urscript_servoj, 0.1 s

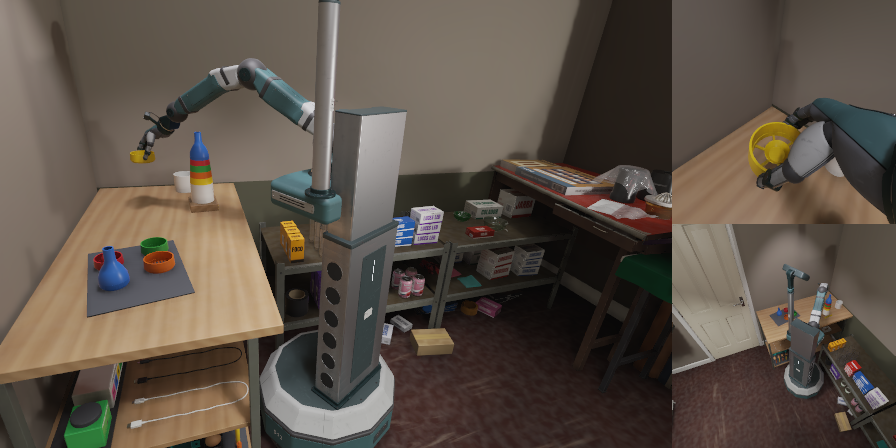R joints -20 50 71 13 44, 767 296 1025, 11 49 -87, 97 -23 -1, 81, tips 15 -1 124, 21 95 126, 4 96 125. Torso joints 679. Base. Camera -735 936 1403, 57 -72 -40, -76 -64 6
servoj([-0.3518, 0.8787, 1.2345, 0.2283, 0.7668])
rq_move(39)
set_thumb([0.015, -0.001, 0.124])
set_index([0.021, 0.095, 0.126])
set_middle([0.004, 0.096, 0.125])
set_torso([0.679])
set_base([0.000, 0.000, 0.0000])

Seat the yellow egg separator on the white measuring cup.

servoj([-0.2850, 0.9239, 1.1534, 0.2608, 0.7645])
rq_move(78)
set_thumb([0.016, 0.016, 0.125])
set_index([0.021, 0.086, 0.127])
set_middle([0.004, 0.088, 0.125])
set_base([0.000, 0.000, 0.0004])
